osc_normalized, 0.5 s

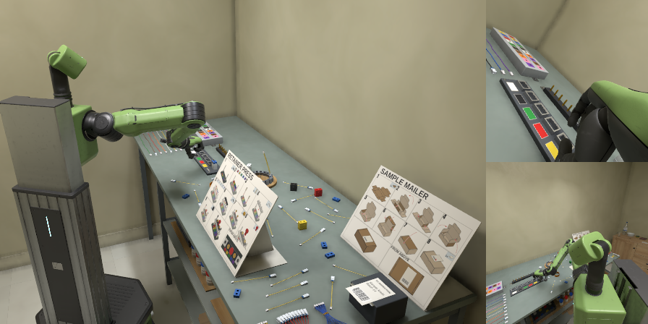R 472 -374 84, 35 -10 -93, 89 -28 37, 10, tips 17 29 107, 18 65 108, 6 44 74, -10 40 66. Base. Camera -1366 -1098 913, 88 23 -41, 25 -97 -1

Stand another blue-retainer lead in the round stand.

[0.002, 0.007, 0.001, 0.000, 0.000, 0.000, 0.79, 0.000, 0.000, 0.000, 0.000, 0.000, 0.000, 0.000, 0.000, 0.000, 0.000, 0.000, 0.000, -0.521, 0.031, -0.195]
